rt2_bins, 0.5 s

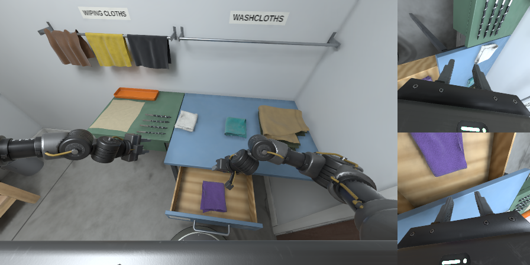R 437 -102 842, 28 33 -90, 2 94 35, 50. L 519 249 930, 58 -34 -74, 73 -18 66, 43. Base. Head 0 50. Camera 124 -1 1504, 64 0 -77, 0 -100 0

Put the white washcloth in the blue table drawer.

0 128 128 128 128 128 128 139 128 128 128 128 128 128 154 208 133 158 128 128
